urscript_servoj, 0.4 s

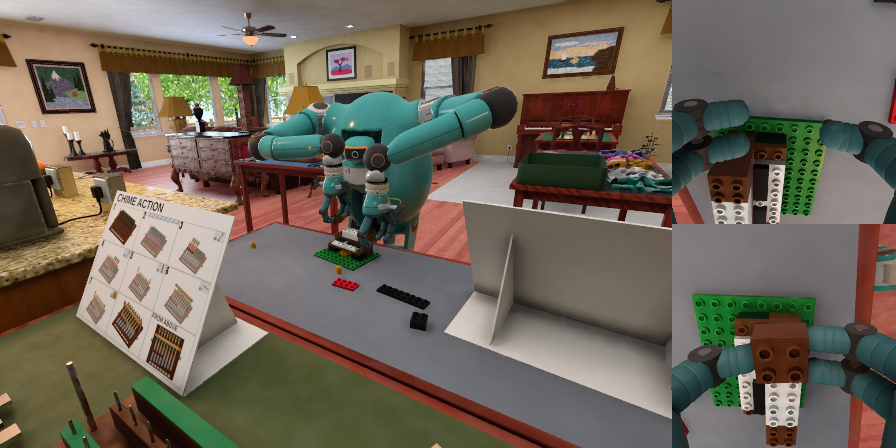R joints 82 25 -70 105 76 -93 -80, 348 39 90, 0 1 -100, -100 9 0, 26, tips 0 -24 129, 12 20 130, -12 20 130. L joints 89 67 -92 111 -91 68 54, 421 216 73, 0 -2 -100, 99 -15 0, 42, tips 0 31 130, 12 -29 131, -12 -29 131. Torso joints 480. Base. Camera 1183 609 436, -78 -53 -33, -55 83 -4
servoj([1.4338, 0.4330, -1.2226, 1.8363, 1.3336, -1.6301, -1.3952]) # right
rq_move(202) # right
set_thumb([0.000, -0.024, 0.129]) # right
set_index([0.012, 0.020, 0.130]) # right
set_middle([-0.012, 0.020, 0.130]) # right
servoj([1.5553, 1.1655, -1.6032, 1.9432, -1.5815, 1.1786, 0.9450]) # left
rq_move(170) # left
set_thumb([0.000, 0.031, 0.130]) # left
set_index([0.012, -0.029, 0.131]) # left
set_middle([-0.012, -0.029, 0.131]) # left
set_torso([0.480])
set_base([0.000, 0.000, 0.0000])

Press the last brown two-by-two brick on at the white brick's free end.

servoj([1.4423, 0.3707, -1.2257, 1.7735, 1.3172, -1.6237, -1.3343]) # right
rq_move(232) # right
set_thumb([0.000, -0.014, 0.125]) # right
set_index([0.012, 0.011, 0.126]) # right
set_middle([-0.012, 0.011, 0.126]) # right
servoj([1.4914, 1.1684, -1.5854, 1.6248, -1.5027, 1.1748, 0.6093]) # left
set_index([0.012, -0.028, 0.131]) # left
